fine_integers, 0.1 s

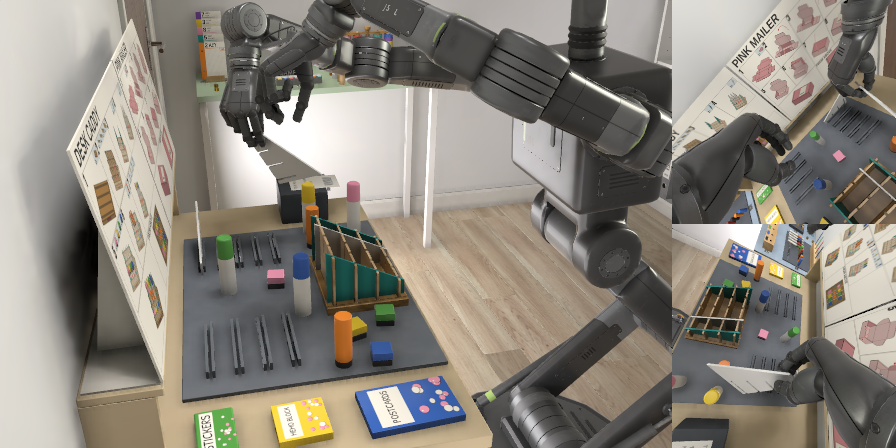R 608 -169 252, -15 -23 -96, 34 90 -27, 0, tips 16 40 124, 23 54 125, 7 54 125, -10 42 56, -22 42 51. L 572 50 363, 0 0 -100, -97 25 0, 14, tips 15 -32 125, 23 -62 125, 6 -61 126, -10 -40 66, -21 -39 59. Base. Camera 693 1106 676, -17 -88 -44, -98 19 -2
60798,-16884,25239,-5503,-29573,3850,0,1550,3971,12431,2323,5399,12541,682,5384,12455,-1027,4201,5628,-2182,4184,5063,57169,4964,36309,19205,-24835,-33,1402,1510,-3224,12457,2328,-6152,12508,631,-6100,12556,-992,-4032,6583,-2109,-3949,5913,0,0,0

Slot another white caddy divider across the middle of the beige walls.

60081,-15901,25687,-7315,-28819,2183,0,1695,5612,11758,2192,4644,12260,615,4807,12205,-1048,4218,5624,-2142,4186,5042,57654,3832,36794,19229,-24849,66,1375,1525,-3219,12455,2327,-6157,12507,629,-6106,12554,-999,-4032,6566,-2080,-3953,5917,-3,-5,1
